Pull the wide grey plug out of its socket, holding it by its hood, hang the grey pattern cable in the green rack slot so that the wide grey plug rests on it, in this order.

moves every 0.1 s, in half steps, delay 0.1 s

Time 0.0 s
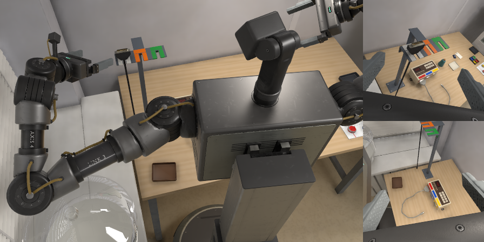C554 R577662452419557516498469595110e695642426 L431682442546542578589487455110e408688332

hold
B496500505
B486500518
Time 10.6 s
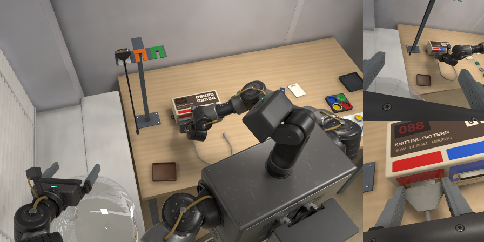C554 R502828490479561576596500526053e569748457 L428702357516542589598487489110e444708246

Re540538500
Re544542499
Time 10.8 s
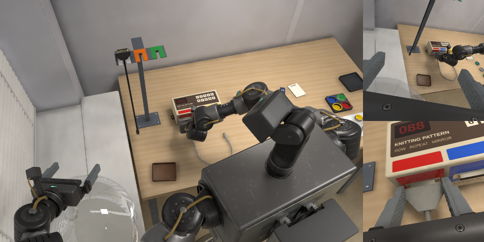C554 R502828490479561577596499527053e573751457 L428702357516542589598487489110e444708246

Re541542496
Re539542493
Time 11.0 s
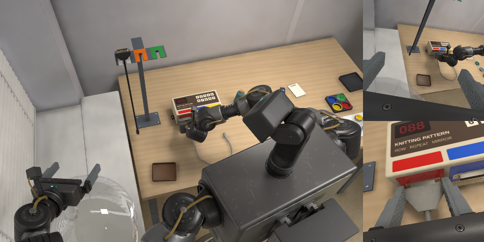C554 R502828490479561576596499527053e577755457 L428702357516542589598487489110e444708246

Re536540490
R502498493
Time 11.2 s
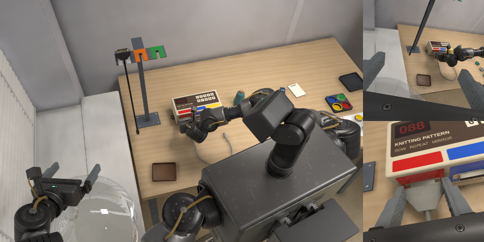C554 R502828490479561577596499527053e580759456 L428702357516542589598487489110e444708246

R504498483
R508498472
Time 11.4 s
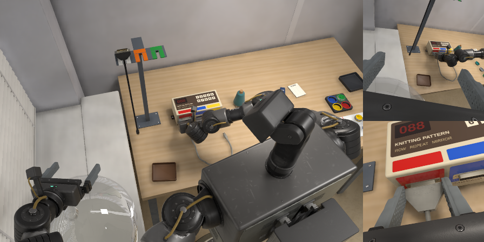C554 R502828490479561577596499527053e581760456 L427702358516542589598487489110e444708246

R510498462
R513498447
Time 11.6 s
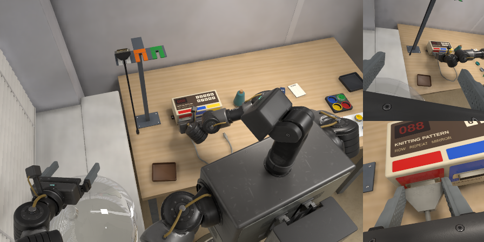C554 R502828490479560577597500526053e582760456 L427703358516543589598486489110e444708246

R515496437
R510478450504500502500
